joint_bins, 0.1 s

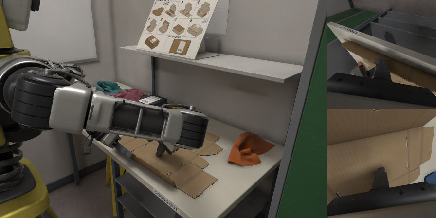R joints 70 29 -98 80 95 -51 40, 469 -53 16, -2 43 -90, -7 90 43, 0. L joints 69 25 -116 125 9 -65 120, 339 -25 57, 53 -43 -73, 21 90 -39, 0. Torso joints 447. Base. Camera -51 -666 550, 61 69 -39, 75 -66 0

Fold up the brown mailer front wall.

128 128 128 128 128 128 128 0 131 129 129 122 133 136 125 1 128 128 128 128
